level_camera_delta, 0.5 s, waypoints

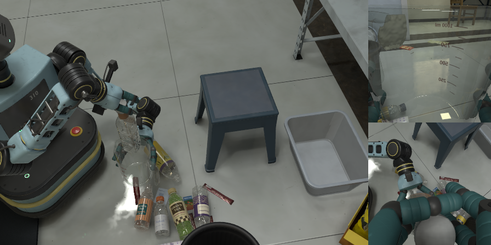R -198 860 761, 35 84 41, 87 -14 -47, 0, tips 19 21 109, 19 25 135, -19 18 134, -19 -18 134. L -205 1135 745, -15 9 -98, -99 0 15, 112, tips 18 66 129, 19 -65 131, -19 -59 132, -19 60 132. Camera 1477, -3 78 63, 100 4 0

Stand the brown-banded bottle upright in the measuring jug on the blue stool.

R498612500500500500500t500504496i500484497m500489496r500510497 L500500500500500500488t500474505i500556501m500558494r500443497
